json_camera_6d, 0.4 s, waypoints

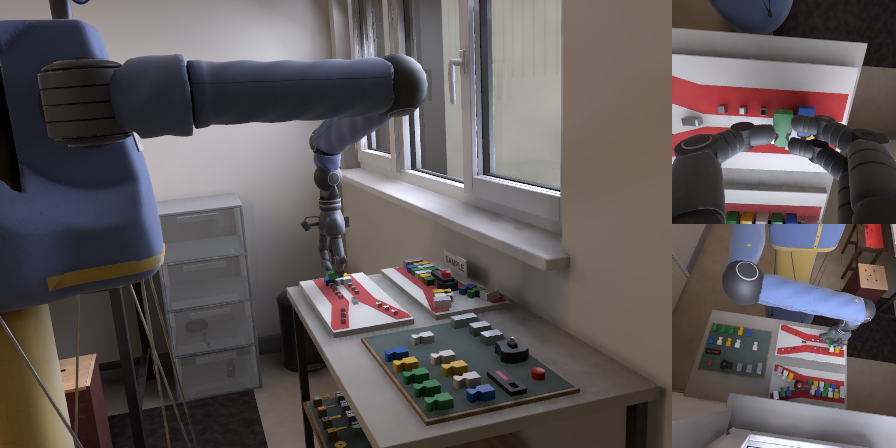R -3 132 1629, 7 97 22, -25 -19 95, 16, tips 0 -22 159, 15 17 160, -15 16 160. Camera 537, -7 -97 -21
{"arm": {"position": [-0.003, 0.132, 1.629], "rotation": [-0.965, 0.122, -0.234, -0.254, -0.195, 0.947], "gripper": 0.016, "thumb": [0.000, -0.022, 0.159], "index": [0.015, 0.017, 0.160], "middle": [-0.015, 0.016, 0.160]}}

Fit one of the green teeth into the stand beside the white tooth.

{"arm": {"position": [-0.004, 0.139, 1.629], "rotation": [-0.964, 0.132, -0.232, -0.255, -0.192, 0.948], "gripper": 0.001, "thumb": [0.000, -0.016, 0.156], "index": [0.015, 0.012, 0.158], "middle": [-0.015, 0.012, 0.158]}}
